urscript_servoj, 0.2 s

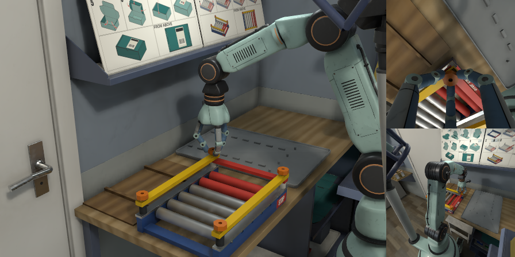R joints 6 8 101 1 59 164, 438 -46 960, 1 0 -100, -99 -17 -1, 26, tips 0 -21 146, 18 11 146, -18 11 146. Torso joints 166. Base. Camera -49 1118 1527, 40 -84 -37, -90 -43 -1
servoj([0.1053, 0.1397, 1.7668, 0.0194, 1.0340, 2.8620])
rq_move(208)
set_thumb([0.000, -0.021, 0.146])
set_index([0.018, 0.011, 0.146])
set_middle([-0.018, 0.011, 0.146])
set_torso([0.166])
set_base([0.000, 0.000, 0.0000])

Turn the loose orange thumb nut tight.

servoj([0.1051, 0.1405, 1.7661, 0.0187, 1.0347, 2.8936])
rq_move(202)
set_thumb([0.000, -0.024, 0.146])
set_index([0.020, 0.012, 0.146])
set_middle([-0.020, 0.012, 0.146])
